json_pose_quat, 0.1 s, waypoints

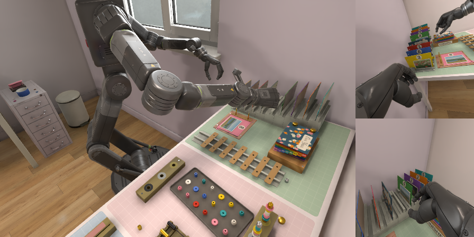R 559 -412 156, 50 40 -77, 85 -40 35, 10, tips 15 29 124, 16 64 126, 6 44 74, -10 40 66, -22 39 60. L 491 -41 116, -6 -37 -93, -80 58 -18, 31, tips 15 -24 124, 21 -70 125, 4 -69 125, -12 -70 122, -28 -72 109. Base. Camera 1 -998 644, 21 77 -60, 95 -31 -7
{"right": {"position": [0.559, -0.412, 0.156], "rotation": [0.018, -0.763, -0.549, -0.340], "gripper": 0.010, "thumb": [0.015, 0.029, 0.124], "index": [0.016, 0.064, 0.126], "middle": [0.006, 0.044, 0.074], "ring": [-0.010, 0.040, 0.066], "little": [-0.022, 0.039, 0.060]}, "left": {"position": [0.491, -0.041, 0.116], "rotation": [0.113, 0.433, -0.881, 0.155], "gripper": 0.031, "thumb": [0.015, -0.024, 0.124], "index": [0.021, -0.070, 0.125], "middle": [0.004, -0.069, 0.125], "ring": [-0.012, -0.070, 0.122], "little": [-0.028, -0.072, 0.109]}, "base": [0.000, 0.000, 0.000]}

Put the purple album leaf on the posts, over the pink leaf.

{"right": {"position": [0.582, -0.429, 0.166], "rotation": [0.055, -0.798, -0.445, -0.403], "gripper": 0.011, "index": [0.015, 0.064, 0.126], "middle": [0.006, 0.043, 0.073], "little": [-0.021, 0.039, 0.060]}, "left": {"position": [0.492, -0.041, 0.115], "rotation": [0.115, 0.438, -0.878, 0.155], "gripper": 0.030, "middle": [0.004, -0.070, 0.125]}, "base": [0.001, 0.000, 0.000]}
